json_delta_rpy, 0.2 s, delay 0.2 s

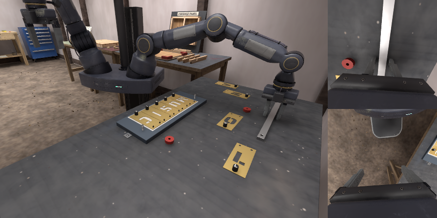R 382 -98 279, 0 0 -100, 0 100 0, 110. L 217 803 15, 0 0 -100, 40 92 0, 38. Base. Camera 920 524 372, -84 -24 -48, -27 96 0

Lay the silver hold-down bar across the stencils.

{"left": {"position": {"x": -0.2, "y": 0.3, "z": 3.4}, "grip": 0.00}}
